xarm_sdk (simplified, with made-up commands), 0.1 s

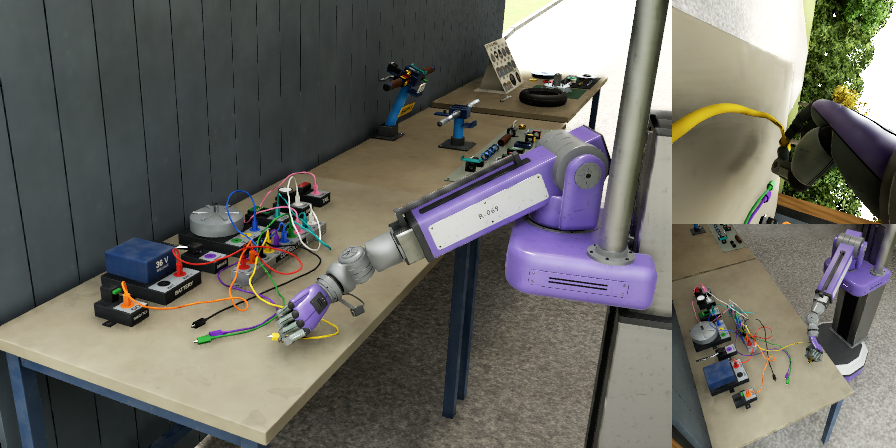R 589 331 30, 78 20 -59, -19 98 7, 0, tips 17 36 104, 19 60 104, 7 33 71, -8 29 64, -17 31 57. Base. Camera 87 1556 805, 27 -89 -37, -95 -30 1
arm.set_servo_cartesian([588.8, 331.0, 30.0, 173.0, 53.6, -174.5])
arm.set_gripper_position(0)
arm.move_thumb(16.9, 35.5, 104.4)
arm.move_index(18.6, 59.9, 103.9)
arm.move_middle(6.8, 32.6, 70.7)
arm.move_ring(-7.7, 29.1, 64.2)
arm.move_little(-17.2, 30.9, 56.6)
base.move(0.0, 0.0, 0.0)

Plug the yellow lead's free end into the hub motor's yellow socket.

arm.set_servo_cartesian([588.6, 331.2, 32.1, 172.9, 53.6, -174.6])
arm.move_thumb(18.0, 45.9, 98.6)
arm.move_index(20.9, 51.4, 99.8)
arm.move_middle(6.8, 32.6, 70.9)
arm.move_ring(-7.8, 29.3, 63.0)
arm.move_little(-16.7, 30.9, 57.1)
base.move(0.0, -0.1, 0.0)
